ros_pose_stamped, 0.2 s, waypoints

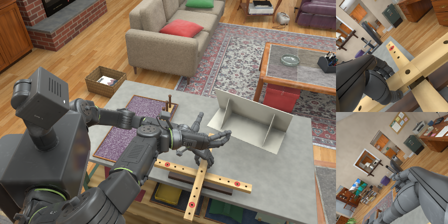R 560 22 602, 68 73 -1, 72 -68 -15, 81, tips 13 -10 103, 18 89 104, 3 90 105, -11 90 102, -24 88 86. L 594 231 109, 10 -4 -99, -92 37 -11, 31, tips 13 -18 104, 17 -61 105, 3 -61 105, -10 -62 102, -23 -58 92. Base. Camera 416 -528 1165, 1 73 -68, 100 -2 -1
right_pose: {position: {x: 0.5603, y: 0.0223, z: 0.6019}, orientation: {x: -0.672, y: -0.233, z: -0.622, w: 0.327}}
right_gripper: {position: 0.0806}
right_thumb: {thumb_x: 0.0125, thumb_y: -0.0104, thumb_z: 0.1033}
right_index: {index_x: 0.0178, index_y: 0.0890, index_z: 0.1043}
right_middle: {middle_x: 0.0033, middle_y: 0.0896, middle_z: 0.1053}
right_ring: {ring_x: -0.0106, ring_y: 0.0899, ring_z: 0.1022}
right_little: {little_x: -0.0236, little_y: 0.0879, little_z: 0.0857}
left_pose: {position: {x: 0.5941, y: 0.2313, z: 0.1088}, orientation: {x: -0.559, y: 0.827, z: -0.048, w: 0.031}}
left_gripper: {position: 0.0308}
left_thumb: {thumb_x: 0.0129, thumb_y: -0.0179, thumb_z: 0.1043}
left_index: {index_x: 0.0175, index_y: -0.0612, index_z: 0.1051}
left_middle: {middle_x: 0.0033, middle_y: -0.0614, middle_z: 0.1052}
left_ring: {ring_x: -0.0101, ring_y: -0.0617, ring_z: 0.1025}
left_little: {little_x: -0.0229, little_y: -0.0582, little_z: 0.0916}
base: {forward: 0.0000, left: 0.0000, turn_left: 0.000}

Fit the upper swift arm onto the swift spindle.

right_pose: {position: {x: 0.5600, y: 0.0228, z: 0.6014}, orientation: {x: -0.671, y: -0.233, z: -0.623, w: 0.327}}
left_pose: {position: {x: 0.5941, y: 0.2313, z: 0.0968}, orientation: {x: -0.554, y: 0.831, z: -0.048, w: 0.000}}
left_gripper: {position: 0.0160}
left_thumb: {thumb_x: 0.0149, thumb_y: -0.0421, thumb_z: 0.0970}
left_index: {index_x: 0.0176, index_y: -0.0479, index_z: 0.1023}
left_middle: {middle_x: 0.0036, middle_y: -0.0545, middle_z: 0.1038}
left_ring: {ring_x: -0.0104, ring_y: -0.0591, ring_z: 0.1021}
left_little: {little_x: -0.0229, little_y: -0.0581, little_z: 0.0916}
base: {forward: -0.0002, left: -0.0001, turn_left: 0.001}
